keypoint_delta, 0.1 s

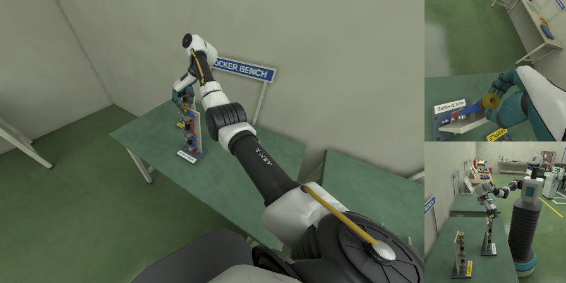R -119 352 572, 0 100 0, -97 0 -24, 23, tips 16 27 124, 24 67 125, 6 65 124, -10 43 56, -22 42 51. Base. Head -26 44. Camera 702, 1 72 70, 100 -2 0

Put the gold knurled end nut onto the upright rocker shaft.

R499506501486500497515499504t501520494i498489497m500491497r500500500l500500500 B500500500 E501500
